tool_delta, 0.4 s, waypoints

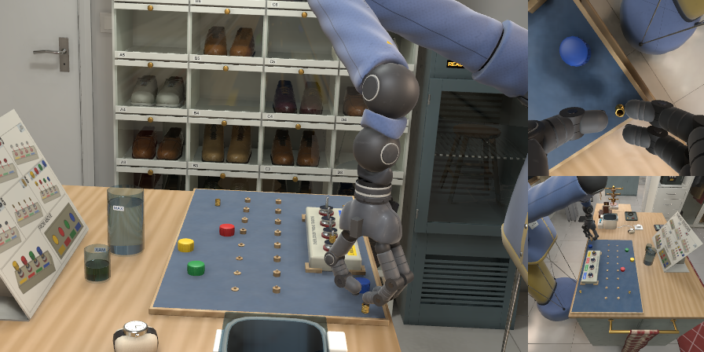R 196 569 1204, 0 100 1, 76 0 -65, 17, tips 0 -20 158, 15 19 160, -15 19 160. Camera 610, 1 29 96, 100 -4 0

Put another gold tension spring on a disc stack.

R500501526500500500499i500501500m500500500
